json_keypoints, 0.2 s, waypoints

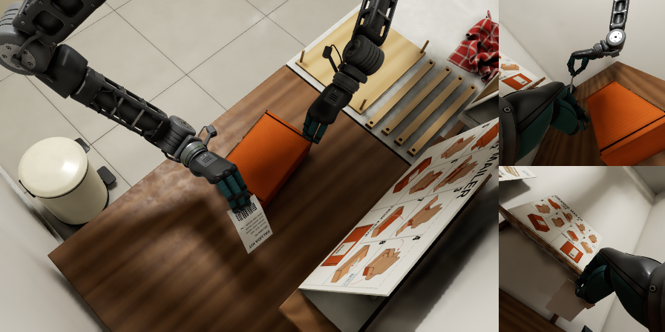R 312 -233 190, 87 10 -49, 48 14 87, 0, tips 15 39 123, 21 50 125, 4 51 124, -12 48 121. L 225 12 141, 12 -31 -94, -35 87 -34, 0, tips 13 -40 124, 21 -49 125, 4 -50 125, -12 -51 121. Base. Camera 580 -443 1079, -34 27 -90, 53 84 5
{"right": {"points": [208.1, -245.4, 249.4, 307.2, -234.5, 181.8, 316.7, -231.7, 199.2], "thumb": [15.2, 39.1, 123.2], "index": [20.5, 50.0, 125.3], "middle": [3.7, 51.0, 124.4], "ring": [-11.8, 47.7, 120.8]}, "left": {"points": [210.7, 50.0, 253.7, 221.5, 21.2, 137.3, 228.5, 3.7, 144.0], "thumb": [13.3, -39.8, 124.1], "index": [21.4, -48.6, 125.0], "middle": [3.9, -49.7, 124.9], "ring": [-12.4, -50.9, 121.5]}, "base": [0.0, 0.0, 0.000]}

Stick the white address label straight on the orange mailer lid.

{"right": {"points": [135.6, -183.5, 248.2, 233.6, -164.9, 180.8, 242.8, -161.2, 198.2], "thumb": [16.1, 47.9, 120.4], "index": [20.3, 44.6, 123.1], "middle": [3.9, 49.1, 123.5]}, "left": {"points": [209.6, 51.1, 253.3, 221.4, 21.2, 137.2, 228.6, 3.9, 144.1], "thumb": [14.0, -42.6, 122.5], "index": [22.0, -49.7, 125.0], "middle": [4.1, -49.6, 125.3], "ring": [-12.4, -51.5, 121.4]}}
